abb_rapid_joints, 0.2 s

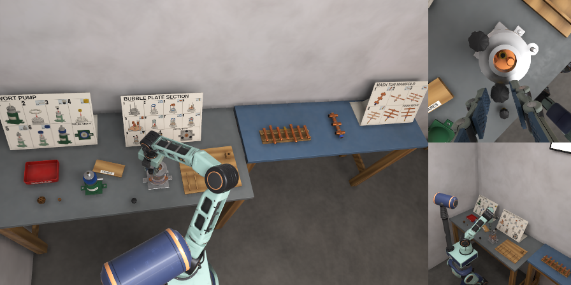R joints 41 37 69 110 140 -62 82, 464 85 187, 0 0 -100, -60 -80 0, 34. Torso joints 354. Base. Camera -142 161 1598, 44 -25 -86, -20 -96 18
MoveAbsJ [41.3,36.9,69.4,110.0,140.2,-61.9,82.1], vmax, fine, tool0;
g_MoveTo 33.5;
Set_torso [354.1];
Set_base [0.0,0.0,0.0];

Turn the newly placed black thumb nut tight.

MoveAbsJ [43.7,41.4,74.7,110.0,135.2,-65.2,60.1], vmax, fine, tool0;
